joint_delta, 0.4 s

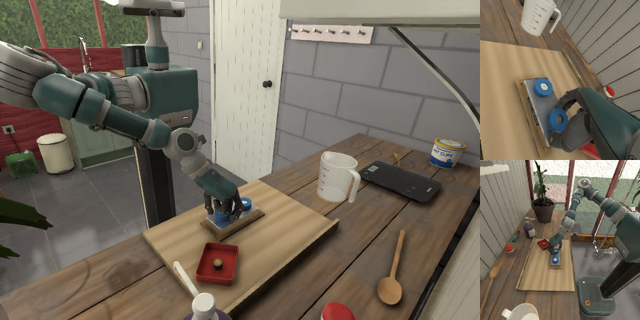R joints 119 44 -135 122 -118 33 -124, 484 -71 61, -2 -1 -100, 80 60 -2, 46, tips 15 16 124, 24 77 126, 6 77 126, -10 40 66, -21 39 59. Torso joints 623. Base. Camera 927 -426 507, -65 61 -45, 67 74 3

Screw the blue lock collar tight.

R518494472488538450435493t500504500i500493500m500498499r500500499l500500499 B500500500
